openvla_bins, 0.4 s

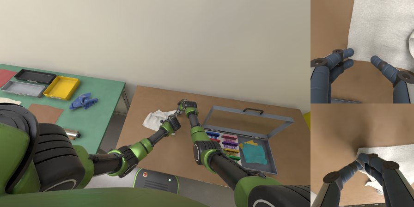R 188 65 1064, -25 46 85, -23 82 -52, 0, tips 0 -5 146, 12 2 146, -12 6 148. L 128 190 988, 7 56 83, 8 -83 55, 31, tips 0 25 145, 12 -24 147, -12 -24 147. Base. Camera 1825, 0 -53 -85

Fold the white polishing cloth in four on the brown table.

128 128 128 128 128 128 0 128 128 128 128 128 128 128 128 128 137 140 136 129 132 140 64 128 128 128 128 128 128 128 128 128 128 128 128
